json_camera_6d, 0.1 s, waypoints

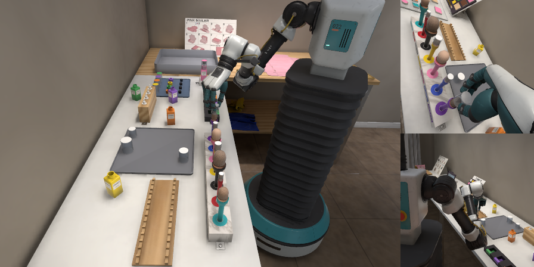R 57 -104 902, -3 84 55, -70 37 -61, 19, tips 14 29 124, 24 62 126, 6 63 125, -10 43 56, -22 42 51. Base. Camera 620, 3 -82 -57
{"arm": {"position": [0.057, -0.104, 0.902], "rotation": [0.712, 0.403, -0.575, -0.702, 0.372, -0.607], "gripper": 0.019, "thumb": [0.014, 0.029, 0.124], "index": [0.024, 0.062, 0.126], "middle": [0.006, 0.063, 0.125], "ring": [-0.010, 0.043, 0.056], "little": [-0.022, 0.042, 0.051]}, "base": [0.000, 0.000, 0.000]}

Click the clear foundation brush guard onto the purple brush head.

{"arm": {"position": [0.057, -0.097, 0.908], "rotation": [0.711, 0.419, -0.565, -0.702, 0.369, -0.610], "gripper": 0.005, "thumb": [0.017, 0.044, 0.120], "index": [0.022, 0.052, 0.123], "middle": [0.006, 0.058, 0.123], "ring": [-0.010, 0.044, 0.055], "little": [-0.021, 0.041, 0.052]}, "base": [0.001, 0.000, 0.000]}
